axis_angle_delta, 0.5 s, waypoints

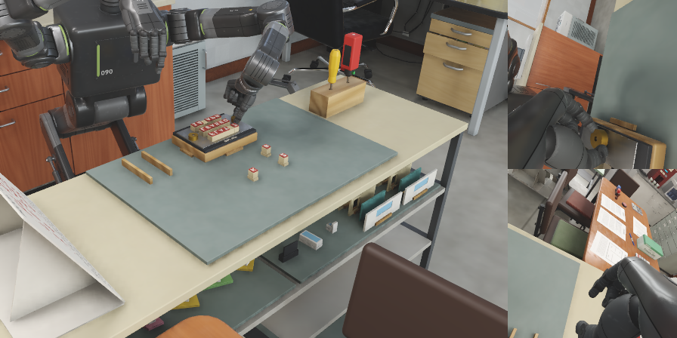R 609 -102 322, 0 0 -100, 100 0 0, 21, tips 15 22 124, 15 72 126, 6 43 74, -10 40 66, -22 39 60. L 471 197 65, -17 -30 -94, 87 -49 0, 9, tips 17 -30 124, 16 -63 125, 7 -45 63, -11 -43 56, -22 -42 51. Base. Camera 1717 -582 793, -71 48 -52, 54 84 4

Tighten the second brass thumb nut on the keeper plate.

right position: 0.0 0.0 0.0; gripper: 2.2; thumb: 0.0 0.0 0.0; index: 0.0 0.0 0.0; middle: 0.0 0.0 -0.1; little: 0.0 0.0 0.0
left position: 0.0 0.1 0.2; rotation: 0.61 -0.55 0.57 0.9; gripper: 1.1; thumb: 0.0 0.2 0.0; index: 0.0 -0.2 0.0; ring: 0.0 0.0 0.0; little: 0.1 0.0 0.0
base: 0.0 0.0 0.0
